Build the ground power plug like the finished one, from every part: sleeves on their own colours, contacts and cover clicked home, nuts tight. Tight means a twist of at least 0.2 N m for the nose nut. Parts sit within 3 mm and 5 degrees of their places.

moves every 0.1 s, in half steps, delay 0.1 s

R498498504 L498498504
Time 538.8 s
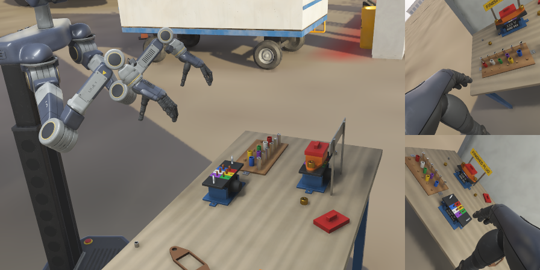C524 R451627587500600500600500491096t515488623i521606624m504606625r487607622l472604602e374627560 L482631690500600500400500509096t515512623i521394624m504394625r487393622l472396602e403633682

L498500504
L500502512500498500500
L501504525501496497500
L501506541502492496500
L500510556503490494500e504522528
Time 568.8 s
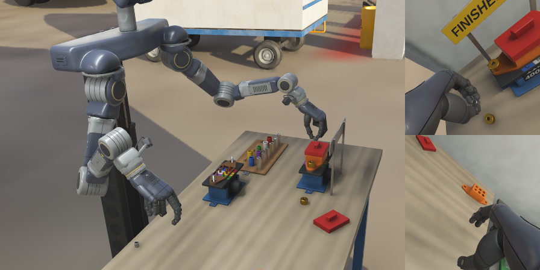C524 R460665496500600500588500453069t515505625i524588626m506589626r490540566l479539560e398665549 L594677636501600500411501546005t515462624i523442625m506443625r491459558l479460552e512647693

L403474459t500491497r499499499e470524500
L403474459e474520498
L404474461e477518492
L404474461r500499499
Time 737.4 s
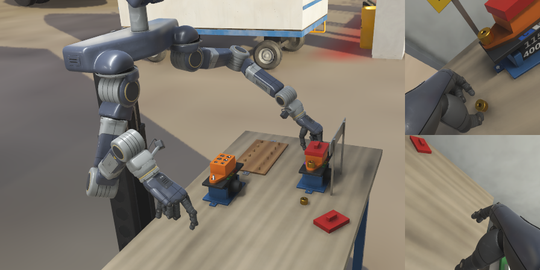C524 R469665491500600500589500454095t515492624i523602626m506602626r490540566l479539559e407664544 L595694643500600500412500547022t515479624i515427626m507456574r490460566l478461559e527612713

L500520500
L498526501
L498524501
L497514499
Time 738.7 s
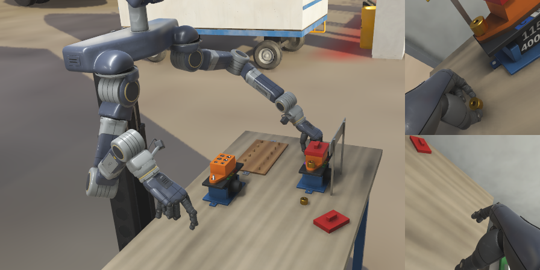C524 R469665491500600500589500454095t515492624i523602626m506602626r490540566l479539559e407664544 L596700643500600500412500547012t515473624i515434626m507456574r490460566l478461559e527617711

Lt500496499i500505499
Lt501492498i501510497m500500498r500500497l501499498
Lt501488496i502514495m500500497
Li502513496m500500497r500500497l501499497
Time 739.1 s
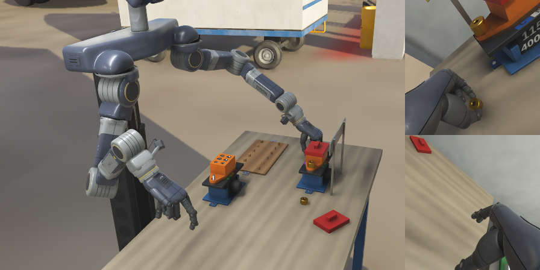C524 R469665491500600500589500454095t515492624i523602626m506602626r490540566l479539559e407664544 L596700643500600500412500547010t515472624i515436625m507456573r490460564l479461558e527617711

L497482499t501486496i502513496m500500497r500500497
L495456498i502512497m500500497r500500497l500500498e502474508
L477436492t501490498i501509498m500500497r500500497l500500498e497464515
L453428479t502493499i501505499m500500497r500500497l500500498e489466522
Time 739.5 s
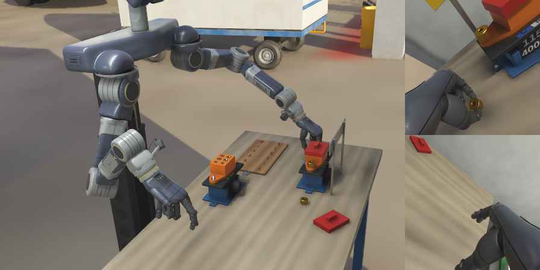C524 R469665491500600500589500454095t515492624i523602626m506602626r490540566l479539559e407664544 L595694643500600500412500547010t514471624i515436625m507456569r490460561l479460555e527614712

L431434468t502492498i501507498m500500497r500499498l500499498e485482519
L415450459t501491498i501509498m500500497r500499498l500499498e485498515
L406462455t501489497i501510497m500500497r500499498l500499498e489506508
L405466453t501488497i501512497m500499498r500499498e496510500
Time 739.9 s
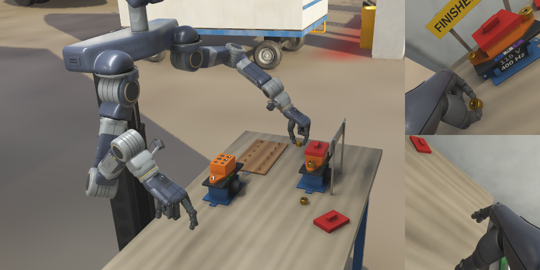C524 R469665491500600500589500454095t515492624i523602626m506602626r490540566l479539559e407664544 L579681635501600500412500547010t515471624i515436626m507456565r490459558l478459553e523610717

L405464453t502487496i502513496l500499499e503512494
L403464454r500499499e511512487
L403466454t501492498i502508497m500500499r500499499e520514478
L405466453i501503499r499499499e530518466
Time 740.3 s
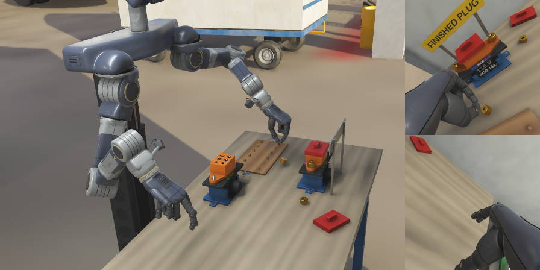C524 R469665491500600500589500454095t515492624i523602626m506602626r490540566l479539559e407664544 L558673624501600500412501547000t516460621i517447622m507455563r490458556l478458551e523613716

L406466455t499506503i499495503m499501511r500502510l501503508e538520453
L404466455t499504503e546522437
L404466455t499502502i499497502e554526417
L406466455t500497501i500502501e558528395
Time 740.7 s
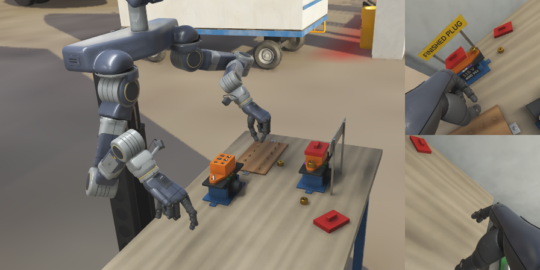C524 R469665491500600500589500454095t515492624i523602626m506602626r490540566l479539559e407664544 L537665614500600500412501547000t515464624i516443625m506456573r490460565l479461559e531617706

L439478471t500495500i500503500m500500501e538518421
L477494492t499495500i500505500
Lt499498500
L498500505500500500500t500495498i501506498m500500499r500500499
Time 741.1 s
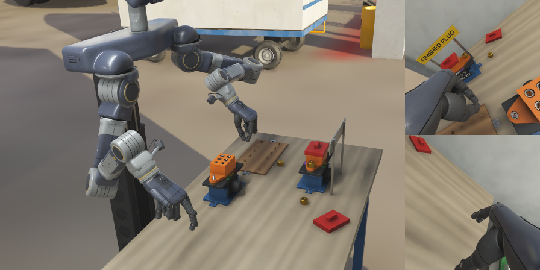C524 R469665490500600500589500454095t515492624i523602626m506602626r490540566l479539559e407664544 L527662609501600500412500547000t515460624i516446626m506456574r490460566l479461559e539621691

L512500514t501498499i501502499
L533502532t500508500i499492500
L555504553t500517500i498483500m500500501r500500501
L570506569t500518500i498481500e428458612
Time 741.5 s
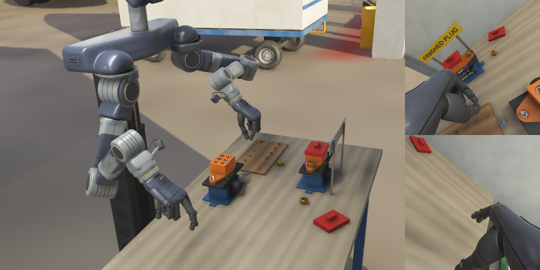C524 R469665491500600500589500454095t515492624i523602626m506602626r490540566l479539559e407664544 L532662613500600500412500547000t515463624i516443625m506456573r490460565l479461559e536620697

L579508576i499487500e420452605
L579508578t500506500e419458586
L579506576e427462563
L579506574e439462548
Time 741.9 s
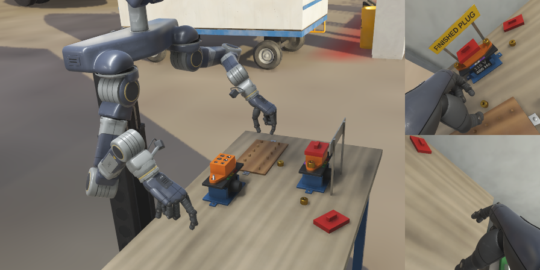C524 R469665491500600500589500454095t515492624i523602626m506602626r490540566l479539559e407664544 L549664630500600500412500547022t515479624i515427625m506456575r490460566l479461559e519611719

L576514571
L568524566500500500500
L547534547
L523540522
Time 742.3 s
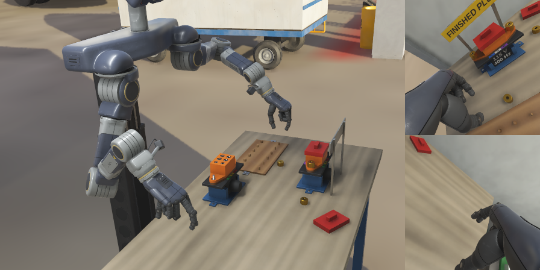C524 R469665491500600500589500454095t515492624i523602626m506602626r490540566l479539559e407664544 L565668645500600500412500547023t515479624i515427625m506456575r490460566l479461559e509604727

L505532504
hold
hold
L496498500
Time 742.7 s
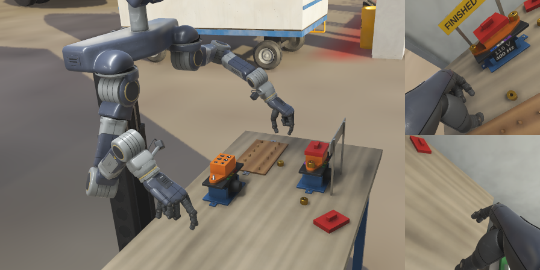C524 R469665491500600500589500454095t515492624i523602626m506602626r490540566l479539559e407664544 L567674646500600500412500547023t515479624i515427625m506456575r490460566l479461559e507608727

hold
L497502499500506500500
L497504495500514500500
L495508491500522500500e511478499
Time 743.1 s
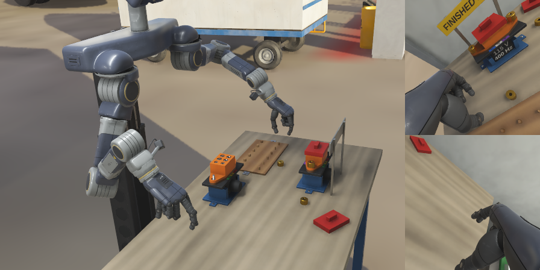C524 R469665491500600500589500454095t515492624i523602626m506602626r490540566l479539559e407664544 L567674646500600500413500550023t515479624i515427625m506456575r490460566l479461559e507607727

L493510488500530500500e516470496
L493512488500534500500e520466494
L494512485500534500500e523466492
L494512485500534500500
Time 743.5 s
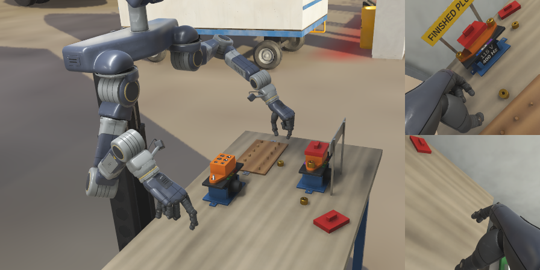C524 R469665491500600500589500454095t515492624i523602626m506602626r490540566l479539559e407664544 L566677643500600500427500568023t515479624i515427625m506456575r490460566l479461559e511602727

L493512488500534500500
L493512488499534498500
L493514488499536498500
L495512487500536500500
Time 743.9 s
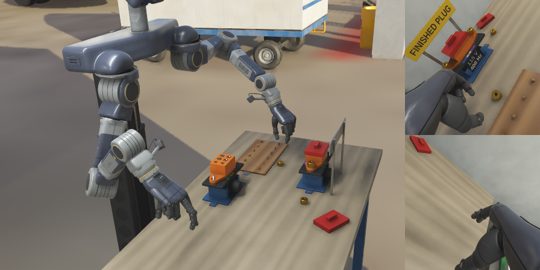C524 R469665491500600500589500454095t515492624i523602626m506602626r490540566l479539559e407664544 L565680640500600500447500585023t515479624i515427625m506456575r490460566l479461559e515597724

L494512485500534500500e512530489
L493512486500534500500e509532491
L493512488500536500500e510538488
L493512486498536501500e512538485
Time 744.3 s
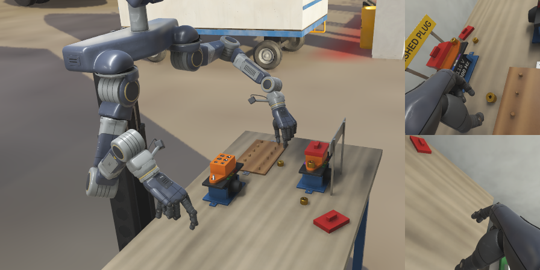C524 R469665491500600500589500454095t515492624i523602626m506602626r490540566l479539559e407664544 L564683637500600500471500596023t515479624i515427625m506456575r490460566l479461559e517603722

L493512486500536500500
L494514485499534498500
L494514485499534498500
L493516488500534500500
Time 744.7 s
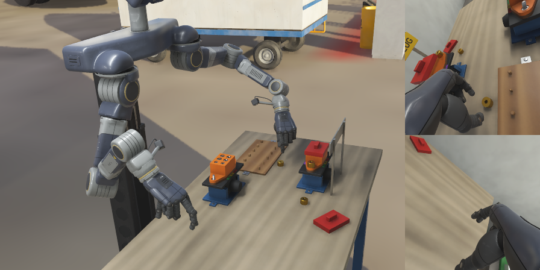C524 R469665491500600500589500454095t515492624i523602626m506602626r490540566l479539559e407664544 L563686633500600499498501600023t515479624i515427625m506456575r490460566l479461559e520611719

L493520488500534500500
L494526489500528500500e523516474
L497530495502516499500
L499524498502506499500
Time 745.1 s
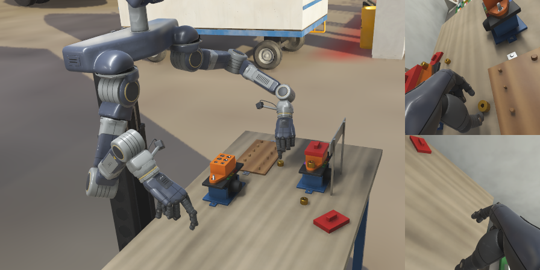C524 R469665491500600500589500454095t515492624i523602626m506602626r490540566l479539559e407664544 L562691631500600500520500598023t515479624i515427625m506456575r490460566l479461559e525616713

L497512499500502500500
hold
hold
hold
L498508501
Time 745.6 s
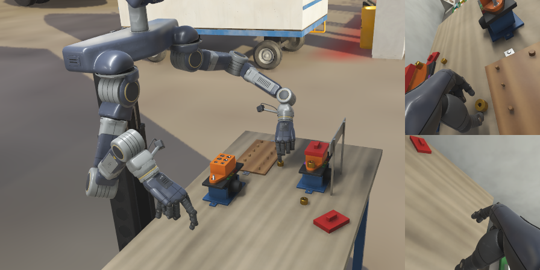C524 R469665491500600500589500454095t515492624i523602626m506602626r490540566l479539559e407664544 L562694631500600500522500598023t515479624i515427625m506456575r490460566l479461559e526618712

L497520499
L496526500
L496522500
L497512499
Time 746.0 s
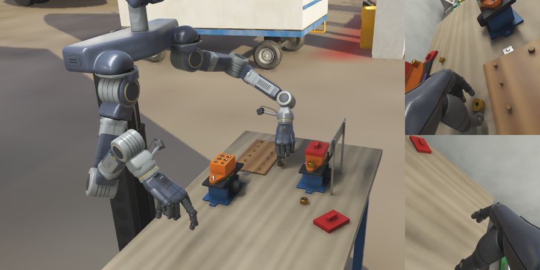C524 R469665491500600500589500454095t515492624i523602626m506602626r490540566l479539559e407664544 L562697631500600500522500598023t515479624i515427625m506456575r490460566l479461559e525620711

hold
hold
hold
Lt500495500i500505500
hold
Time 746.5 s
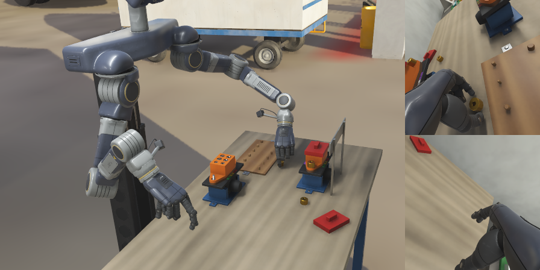C524 R469665491500600500589500454095t515492624i523602626m506602626r490540566l479539559e407664544 L562699630500600500522500598022t515479624i515427625m506456575r490460566l479461559e525621711

Lt500495500i500505500
Lt500496500i500506500
Lt500496500i500506500
Lt500496500i500506500
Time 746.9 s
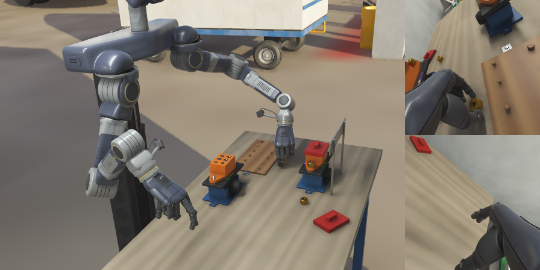C524 R469665491500600500589500454095t515492624i523602626m506602626r490540566l479539559e407664544 L562699630500600500522500598013t515473624i515434626m506456574r490460566l479461559e525621711

Lt500500499i500502500
Lt501495499i501506498m500500499r500500499
L498500501t501490497i502511496m500500497r500500497l500500498
Lt501486497i502512496l501500497
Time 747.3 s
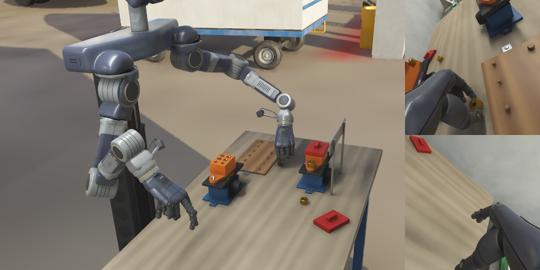C524 R469665491500600500589500454095t515492624i523602626m506602626r490540566l479539559e407664544 L562699630500600500522500598011t515473624i515437625m506456574r490460566l479461559e525621711

L497486499500498500500m500500497r500500497
L492460497500496500500m500500497r500500497l501499497e501474511
L482446491500488500500m500500497r500500497e497460520
L467446484500476500500m500500497r500500497l500500498e491458525
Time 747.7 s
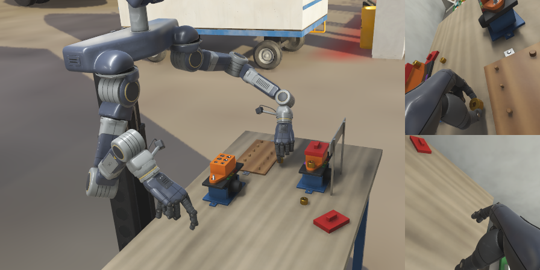C524 R469665491500600500589500454095t515492624i523602626m506602626r490540566l479539559e407664544 L561694630500600500519500598010t515472624i516438625m506456570r490460562l479460555e525619712

L456454476500468500500m500500497r500500497l500500498e491454525
L453464475500464500500
L453470475500464500500m500500497r500499498l500499498
L453470475500464500500
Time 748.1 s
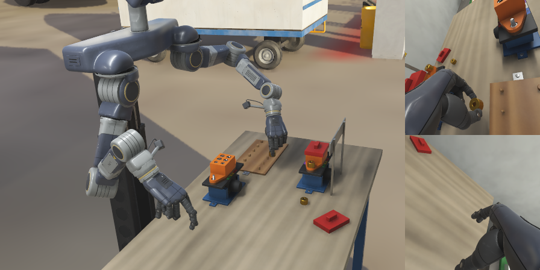C524 R469665491500600500589500454095t515492624i523602626m506602626r490540566l479539559e407664544 L552685625500600500495500600010t515472624i516438625m506456567r491460559l479460553e523609717

L450470474498464501500t502487497m500500497r499499498e506464499
L448472473498466501500e494506505
L450470474500464500500m500499498r499499499l500499499
L455470474500464500500
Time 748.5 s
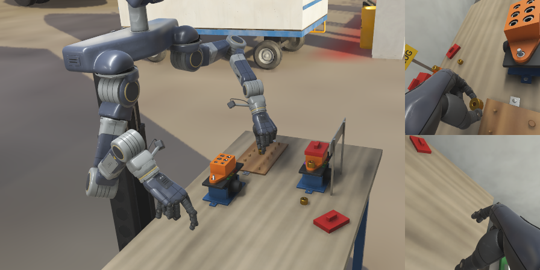C524 R469665491500600500589500454095t515492624i523602626m506602626r490540566l479539559e407664544 L541679619500600500470500595010t515472624i516437625m506456563r490459557l479459552e524602717

L457470475500464500500
L456470476500464500500t502487496r500498499
L455470474500464500500
L455472474500464500500
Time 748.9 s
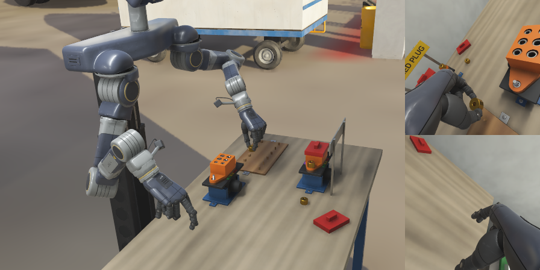C524 R469665491500600500589500454095t515492624i523602626m506602626r490540566l479539559e407664544 L531672613500600500445500583010t515471624i516437625m506455562r490457556l478458551e522617715

L453472475500464500500
L453470475500464500500
L453472475502464499500e545554384
L453476475502464499500
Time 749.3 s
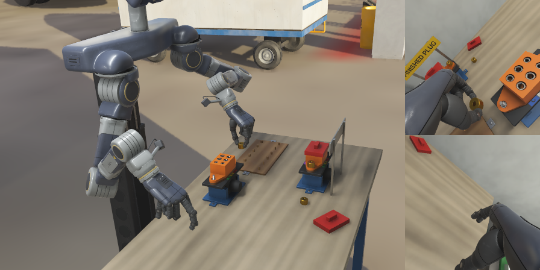C524 R469665491500600500589500454095t515492624i523602626m506602626r490540566l479539559e407664544 L521666607500600499424501565010t515471624i516437625m506455562r490457556l478458551e527632700

L458492479500470500500
L467520485503476501500
L480534492503486501500
L490530498
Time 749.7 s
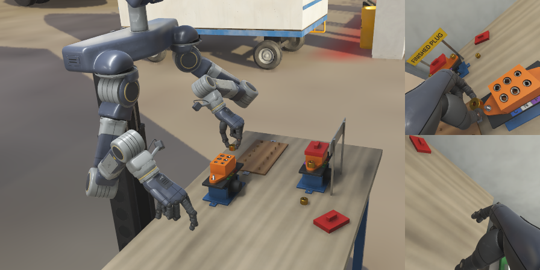C524 R469665491500600500589500454095t515492624i523602626m506602626r490540566l479539559e407664544 L513667603500600500412500548010t515471624i516437625m506455562r490457556l478458551e531642677

L497518504500498500500
L500508504
hold
hold
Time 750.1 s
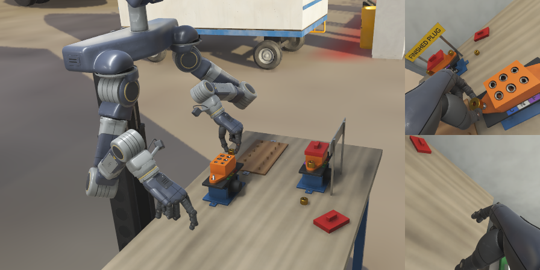C524 R469665491500600500589500454095t515492624i523602626m506602626r490540566l479539559e407664544 L513670603500600500411500546010t515471624i516437625m506455562r490457556l478458551e530644677

hold
L500502500
L500504500
L500504500
L498504501
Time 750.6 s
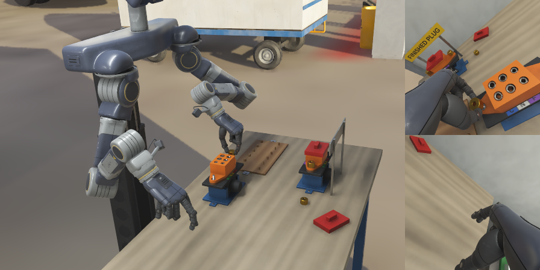C524 R469665491500600500589500454095t515492624i523602626m506602626r490540566l479539559e407664544 L513671602500600500412500547010t515471624i516437625m506455562r490457556l478458551e530644678

L498506501
L498508501
hold
L499500503
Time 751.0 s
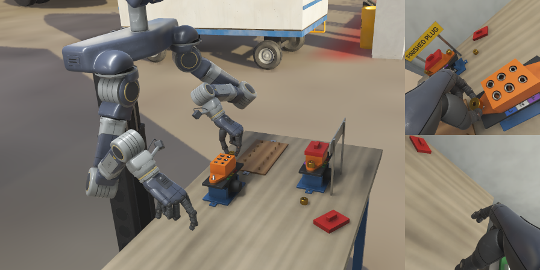C524 R469665491500600500589500454095t515492624i523602626m506602626r490540566l479539559e407664544 L513672602500600500412500547010t515471624i516437625m506455562r490457556l478458551e530644678

hold
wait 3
L499500503
hold
hold
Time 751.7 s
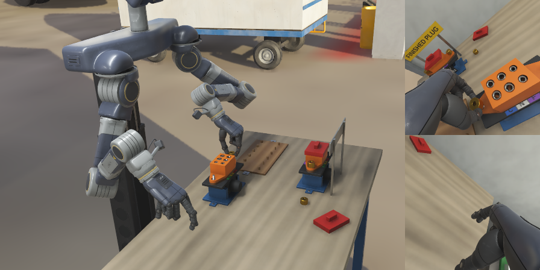C524 R469665491500600500589500454095t515492624i523602626m506602626r490540566l479539559e407664544 L513673602500600500412500547010t515471624i516437625m506455562r490457556l478458551e530644678

hold
L499502503
L499508503
L499508503
L498506501e505494502
